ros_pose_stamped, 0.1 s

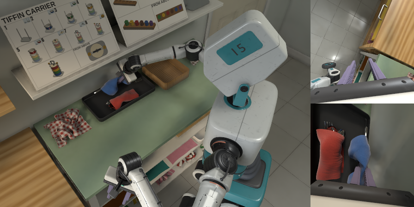R 750 -203 856, 55 -14 -82, 73 -39 56, 11. L 367 432 926, 22 12 -97, 96 15 24, 51. Base. Camera 51 764 1942, 29 -61 -74, -90 -43 0
right_pose: {position: {x: 0.7498, y: -0.2028, z: 0.8558}, orientation: {x: 0.808, y: 0.508, z: 0.208, w: 0.214}}
right_gripper: {position: 0.0111}
left_pose: {position: {x: 0.3667, y: 0.4315, z: 0.9263}, orientation: {x: 0.642, y: 0.756, z: 0.119, w: 0.045}}
left_gripper: {position: 0.0511}
base: {forward: 0.0000, left: 0.0000, turn_left: 0.000}

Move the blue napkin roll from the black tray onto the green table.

right_pose: {position: {x: 0.7465, y: -0.2009, z: 0.8638}, orientation: {x: 0.807, y: 0.507, z: 0.207, w: 0.223}}
right_gripper: {position: 0.0086}
left_pose: {position: {x: 0.3666, y: 0.4315, z: 0.9264}, orientation: {x: 0.642, y: 0.756, z: 0.119, w: 0.045}}
